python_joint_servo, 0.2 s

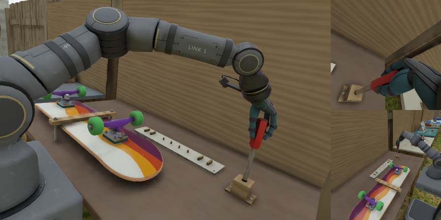R joints -12 53 -68 74 65 50 -31, 585 -258 203, -2 -2 -100, 88 -48 -1, 23, tips 12 24 106, 18 60 107, 3 60 108. Torso joints 585. Base. Camera 33 -398 377, 72 64 -28, 68 -72 14
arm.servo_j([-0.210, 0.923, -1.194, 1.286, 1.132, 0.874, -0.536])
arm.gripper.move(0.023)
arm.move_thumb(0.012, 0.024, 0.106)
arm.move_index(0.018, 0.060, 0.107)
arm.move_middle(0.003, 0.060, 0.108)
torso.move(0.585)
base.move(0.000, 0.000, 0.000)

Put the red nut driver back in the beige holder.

arm.servo_j([-0.215, 0.935, -1.197, 1.298, 1.153, 0.866, -0.549])
arm.gripper.move(0.008)
arm.move_thumb(0.012, 0.035, 0.104)
arm.move_index(0.018, 0.053, 0.106)
arm.move_middle(0.003, 0.054, 0.106)
